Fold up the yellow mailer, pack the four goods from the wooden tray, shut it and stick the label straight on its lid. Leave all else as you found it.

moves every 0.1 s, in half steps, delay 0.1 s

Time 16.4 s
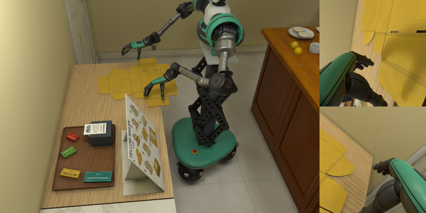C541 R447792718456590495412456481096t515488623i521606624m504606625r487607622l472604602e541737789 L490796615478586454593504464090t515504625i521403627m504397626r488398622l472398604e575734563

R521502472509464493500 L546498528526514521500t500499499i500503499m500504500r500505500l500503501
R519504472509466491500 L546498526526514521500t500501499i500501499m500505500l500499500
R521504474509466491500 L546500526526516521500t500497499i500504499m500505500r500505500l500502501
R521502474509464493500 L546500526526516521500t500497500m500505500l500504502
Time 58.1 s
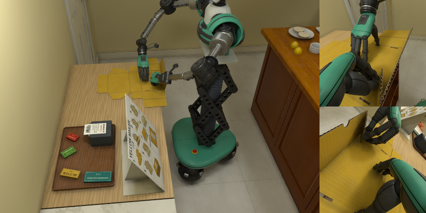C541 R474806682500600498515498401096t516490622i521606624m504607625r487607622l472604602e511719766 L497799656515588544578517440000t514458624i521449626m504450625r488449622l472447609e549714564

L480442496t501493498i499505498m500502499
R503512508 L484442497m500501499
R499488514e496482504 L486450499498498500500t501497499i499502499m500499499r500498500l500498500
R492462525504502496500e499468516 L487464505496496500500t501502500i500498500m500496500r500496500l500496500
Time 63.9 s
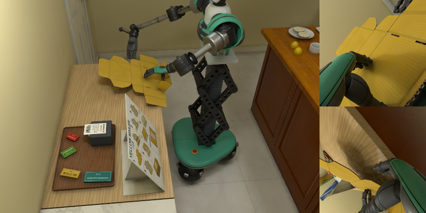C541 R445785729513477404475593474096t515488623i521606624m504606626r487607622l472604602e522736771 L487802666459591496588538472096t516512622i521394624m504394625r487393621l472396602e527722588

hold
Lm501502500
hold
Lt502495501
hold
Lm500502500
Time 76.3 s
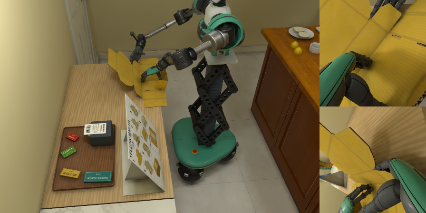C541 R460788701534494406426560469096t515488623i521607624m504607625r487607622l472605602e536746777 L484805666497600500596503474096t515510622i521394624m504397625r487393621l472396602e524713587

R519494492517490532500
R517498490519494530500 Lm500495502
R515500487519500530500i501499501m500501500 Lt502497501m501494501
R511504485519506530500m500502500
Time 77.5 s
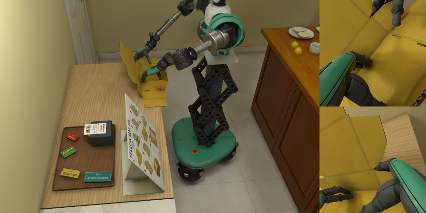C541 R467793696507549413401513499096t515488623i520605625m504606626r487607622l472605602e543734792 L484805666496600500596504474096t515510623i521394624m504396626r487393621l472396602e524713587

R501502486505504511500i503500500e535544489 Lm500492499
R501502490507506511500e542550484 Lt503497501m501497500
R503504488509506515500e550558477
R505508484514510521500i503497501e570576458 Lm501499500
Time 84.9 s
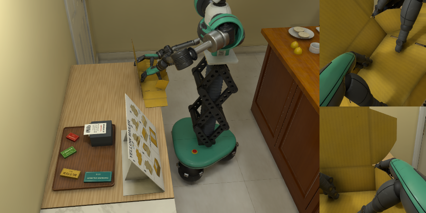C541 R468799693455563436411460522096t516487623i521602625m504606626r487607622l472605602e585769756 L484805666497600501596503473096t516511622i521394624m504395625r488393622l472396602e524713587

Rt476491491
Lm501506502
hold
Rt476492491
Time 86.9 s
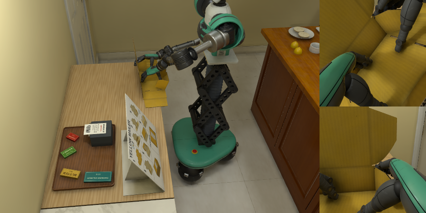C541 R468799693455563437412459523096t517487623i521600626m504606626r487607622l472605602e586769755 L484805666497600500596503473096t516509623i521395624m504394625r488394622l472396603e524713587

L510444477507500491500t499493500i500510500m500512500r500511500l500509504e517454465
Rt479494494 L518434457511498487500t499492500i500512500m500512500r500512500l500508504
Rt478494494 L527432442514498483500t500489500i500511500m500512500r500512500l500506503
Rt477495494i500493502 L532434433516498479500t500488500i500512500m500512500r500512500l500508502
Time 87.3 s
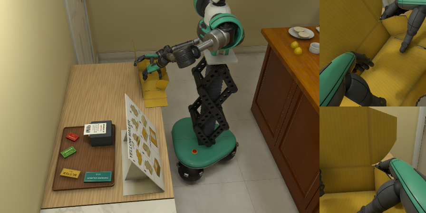C541 R468800693456563436411460522096t518487623i522599626m504606626r487607622l472605602e586768756 L487795662504600504597498474077t515499624i521408625m504407625r488407622l472406607e528705580

L533434431518498480500t500489500i500512500m500512500r500512500l500510501e590460422
L531432431518498480500t500490500i500512500m500512500r500512500l500512500e599472429
Ri501492502 L533432431518498480500t500490500i500512500m500512500r500512500e606482438
Ri501493501 L528438432520498480500t500491500i500512500m500512500r500512500l500509499e607498448
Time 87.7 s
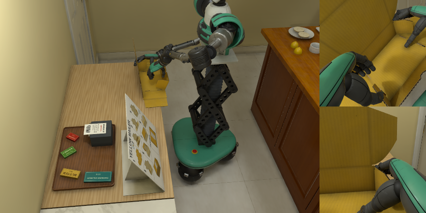C541 R468799693455563436411460522096t517487623i520601626m504606626r487607622l472605602e586768755 L495781648517597516596488475049t515486625i521422625m504422625r488422622l473418610e546696564

Rt477495494i502494501 L512448435521498486500t500491500i500512500m500512500r500512500l500512500
Rt477496494i502496501 L490468435523498492500t500497500i500506500m500506500r500505500l500506500
Rt477495494 L458488436524498500500t500496500i500506500m500506500r500505500l500505500
Ri502497501 L436506436528498505500t500496500i500506500m500506500r500505500l500505500
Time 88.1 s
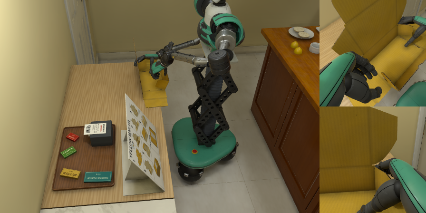C541 R469800693456563436411460522096t517488623i520599626m504606626r487607622l472605602e585768756 L498769635525592531595483474025t515476625i521436626m504436626r488435622l472430609e567697555

L428514437527496509500t500495500i500506500
L426514437527494511500t500494500i500506500m500506500r500505500l500505500
L428516437527494511500t500494500i500506500m500506500r500505500l500505500
L431520441529496509500t500494500i500506500m500506500r500505500l500505500
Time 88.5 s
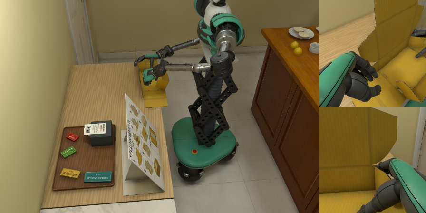C541 R469800693456563436411460522096t518488623i521600626m504606626r487607622l472605602e585768756 L484771622520585549596493474014t515471625i521443626m504442626r488440622l472435609e568700555

Ri502496501 L436530456529496507500t500494500i500505500m500505500r500506500l500505500
L442546478531494507500t500494499r500505500l500505500
L451568503532494503500t500494499i500502499m500502499l500505500e455578528
L458586524534494499500t500495500l500505500e458600540
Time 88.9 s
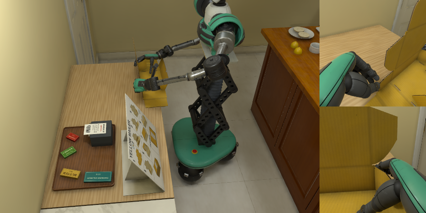C541 R469800693456563436411460522096t518488623i521600626m504606626r487607622l472605602e585768756 L470777614514573567597503477000t515464625i521448626m504449626r488447622l472441609e560707558

Rt476494493 L463594533534496497500l500504500e461614555
L469584531530496499500t500496500e468606559
Ri502496501 L482552518518496500500t500496498i500504499m500501500
Lt501492497i499506498m500502499
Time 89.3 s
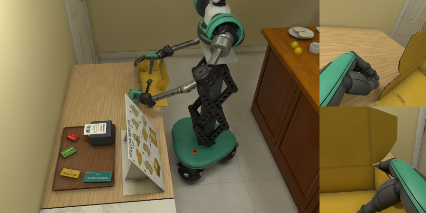C541 R468800693456563436411460522096t517488623i521600626m504606626r487607622l472605602e585768756 L462794620512555582598507481000t515460625i521448626m504450625r488449622l472447609e552729568

Lt502487495i499509497m500504499
Rt477494494i502495501 Lt502487495
Lm500503499
Rt478494493
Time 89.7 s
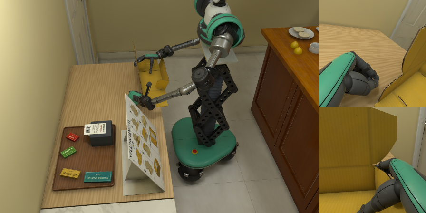C541 R468800693456563436411461522096t517488623i521600626m504606626r487607622l472605602e585768756 L462796621511553584598508482000t515457624i521449626m504451625r488449622l472447609e551732570

Ri502495501 L498502500e506508503
Rt477493493 Li499509496e513522507
Ri501494502 Le517530510
Rt476494493i501493502 Le517530512
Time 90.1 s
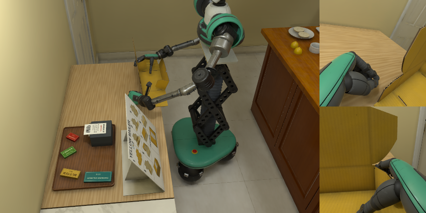C541 R468800693456563436411460522096t518488623i521598626m504606626r487607622l472605602e585768756 L462796621511553584598508482000t515457623i521449626m504451625r488449622l472447609e553734571

Rt477494494i501494502 L498500500e515532513
Rt478493494 Le515532515
Rt479494494i502494501 L498502500e514534517
Rt479494494 Le514534521
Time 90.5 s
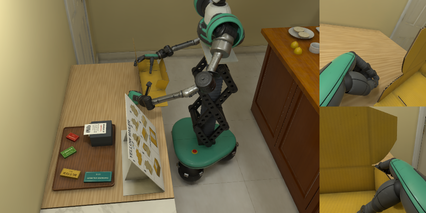C541 R468800693456563436411460522096t518487623i521600626m504606626r487607622l472605602e586768756 L462795621511553584598508482000t515457623i521449625m504451625r488449622l472447609e556740573

Ri502495501 Le512534523
Rt478494494 Le512534527
Le509536531
Le507536535
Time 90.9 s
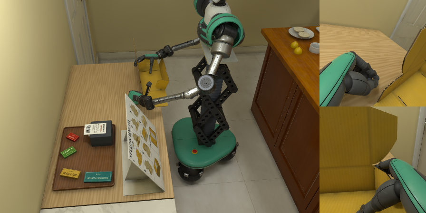C541 R468800693456563436411460522096t518488623i521599626m504606626r487607622l472605602e585768756 L462795621511553584598508482000t515457623i521449625m504451625r488449622l472447609e559747578

Ri501495501 L500502500e505534537
L511506507e516526524
L525512516e531518507
L535508517500496500500
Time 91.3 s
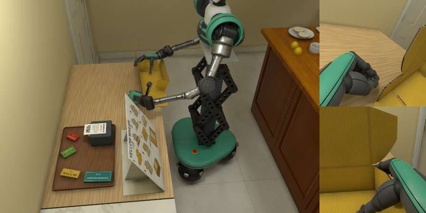C541 R468800693456563436411460522096t518487623i521598626m504606626r487607622l472605602e585768756 L463796622511553584598508483000t515457623i521449625m504451625r488449622l472447609e561754585

L537500512500490498500
Ri501495501 L537494512500486500500
L536494519498486500500
Ri501495501 L532494525492486499500
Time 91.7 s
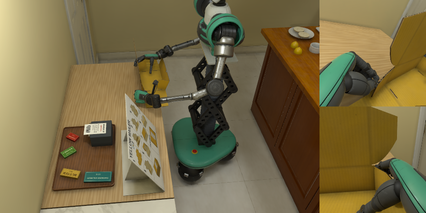C541 R469800693456563436411460522096t518487623i521598626m504606626r487607622l472605602e585768756 L470796625505553584599507489000t514457623i521449625m504451625r488449622l472447609e573756582

Ri501495501 L527492531486486499500t502489496
L523492534478486498500
Ri501494502 L519492538472484495500
L516494542472480495500
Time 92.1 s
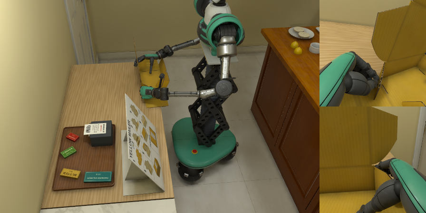C541 R469800693456563436411460522096t518487623i521597626m504606626r487607622l472605602e585768756 L476795630497562578600506499000t514457623i521449625m504451625r488449622l472447609e583752576

Ri501495501 L512496545478476496500
L506498541486470499500
Rt478494494i501496501 L501498534494464499500
L499502530500462500500
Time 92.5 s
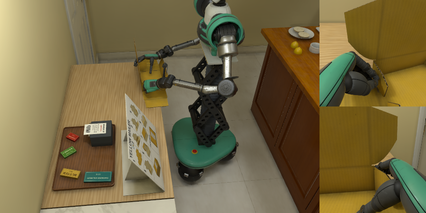C541 R468800693456563436411460522096t518487623i521597627m504606626r487607622l472605602e585768756 L479794639486574566599505515000t514457623i521449625m504451625r488449622l472447609e587752577

Ri501498501 L495504528500460500500
L489506527500460498500
Ri501496500 L487506527500460498500
Ri501496500 L486508525500460498500e514532612
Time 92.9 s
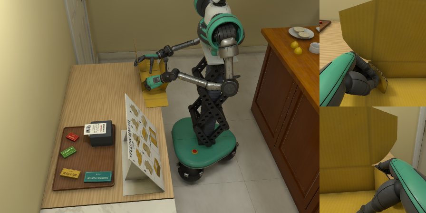C541 R468800693456563436411460522096t518487623i521600626m504606626r487607622l472605602e585768756 L478793645468574560591505542000t514457623i521449625m504451625r488449622l472447609e596765598

Ri501497500 L484508525500460498500e502520587
Rt477495494i501499500 L486506517500472498500e495510554
Ri501501500
Ri501502499
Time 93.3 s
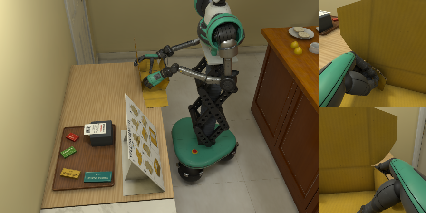C541 R468800693455563436411460522096t518487623i521600626m504606626r487607622l472605602e586768755 L475794650454574550577505564000t514457623i521449625m504451625r488449622l472447609e597770616

Ri501503499
Ri501502499
Ri502503499
hold
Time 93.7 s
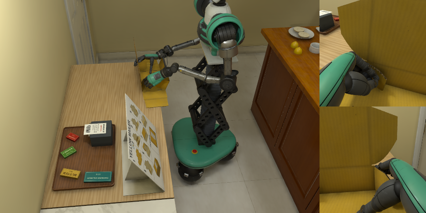C541 R469800693456563436411460522096t518487623i520602625m504606626r487607622l472605602e585768756 L475794650454574549576504564000t514457623i521449625m504451625r488449622l472447609e597770617

Ri502503499 L496506498
Rt477494493i502503499
Ri502503499
hold
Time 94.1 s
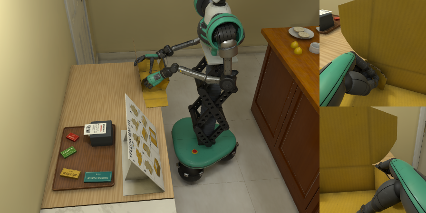C541 R469800693456564436411460522096t518488623i521604625m504606626r487607622l472605602e585768756 L475795649454574549576504564000t514457623i521449625m504451625r488449622l472447609e597770617

Rt477493493i502502499
Rt477492493
R502530496507500509500t478492493 L502492500e501500492
R502530496505500511500t479492493 L518474506e507496472
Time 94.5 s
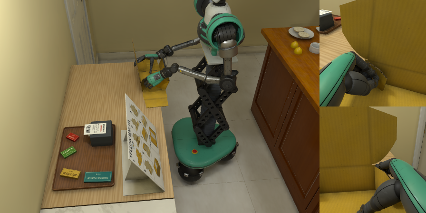C541 R469800693457564436411461522096t518488623i521606624m504606626r487607622l472605602e585768756 L475795649454574549576504564000t514457623i521449625m504451625r488449622l472447609e597770617

R504528496505500513500t479492493 L528458507498500500500e515494473
R504528496507502515500 L526446506e513496489
R504528496506502517500t480492493 L517440514494496501500e502500504
R505528494504500516500 L507438531486490505500e481506512
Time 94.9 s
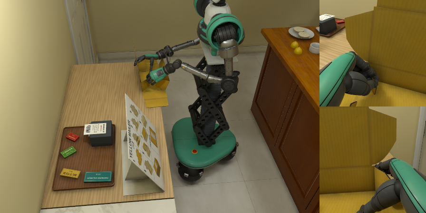C541 R468799693454562436412457522096t518486623i521605624m504606626r487607622l472605602e586768755 L479786651454574549576505564000t514457623i521449625m504451625r488449622l472447609e599769613

L503446532477486508500t502490496i500508497m501502498e473508514
R502530496505502511500t480492494 L509470509475484510500t502495498i500503498m500498499r500498500l500497500e491504509
Rt481492494 L519496474475484510500t501502500i500498499m500495500r500496500l500495500e520496496
Rt482492494 L530524441477486510500t500511501i500487501m500491501r500492499l501493500e547486472
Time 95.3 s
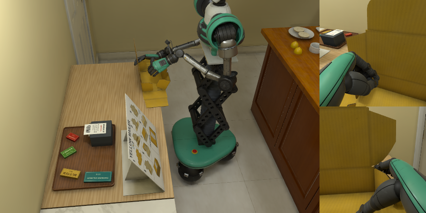C541 R469799693452560436414454522096t519486623i521605624m504606626r487607622l472605602e587769754 L482776655446578533569519570000t515457623i522449625m504450624r488448622l473447609e596770615

Rt481492494 L534540419477488508500t500507501i500495500m500494501r500495500l500496500e558476455
Rt481492494 L536546411477488508500t500510501i500492500m500491500r500492500l500492500e561470451
L536546411477488508500t500503500i499499499m500496500r500496500l499496500e556466455
Ri501503499 L536548411477488508500t500508500i500493500m500492500r500492500l500492500
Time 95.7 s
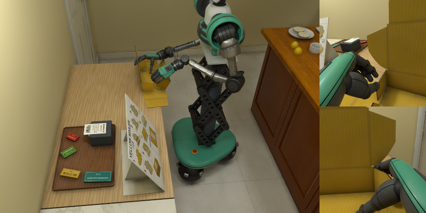C541 R469799693452560436414454522096t520487623i521605624m504606626r487607622l472605602e587768754 L489782639439578514561535571009t515465624i521441625m504442625r488441622l473439609e607765607

L538546417477492508500t500503500i500497500m500497500r500497500l500497500
Rt482492494 L543544432477500506500t500508500i500493500m500492500r500493500l500493500
L549542448477508506500t500503500i500497500m500497500r500497500l500497500
Ri501500500 L556540465475518506500t500508500i500492500m500492500r500492500l500492500e533448445
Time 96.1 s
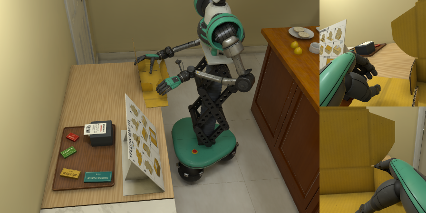C541 R469799693452560436414454522096t520487623i521608623m504606626r487607622l472605602e587768754 L498792621434575498555550567022t515471624i521435625m504435625r488434621l473432609e618757599

Ri501499500 L560538478474524504500t500503500i500497500m500497500r500497500l500497500e526444438
Rt483491495i501498501 L562538482474528504500t500508500i500493500m500493500r500493500l500493500
L562538482476528504500t500503500i500497500m500497500r500497500l500497500
Ri501498501 L562538480476526504500t501508500i500492500m500493500r500492500l500492500
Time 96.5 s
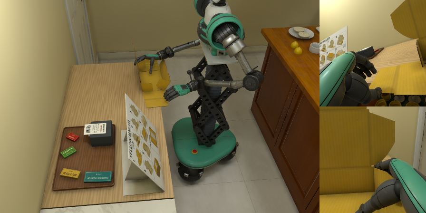C541 R469799693452560436414453522096t520487623i521608623m504606626r487607622l472605602e587769754 L511800616431572495562563546035t514478624i521428625m504428625r488428621l473426609e624746587

L554540483477526506500t501503500i500497500m500497500r500497500l500497500
R501528492t482492495i501498501 L535544487481526510500t500508500i500493500m500493500r500493500l500493500
Rt481492495 L515548491485524515500t500503500i500498500m500497500r500498500l500498500
Ri501497501 L500552496488524519500t500508500i500493500m500493500r500493500l500493500
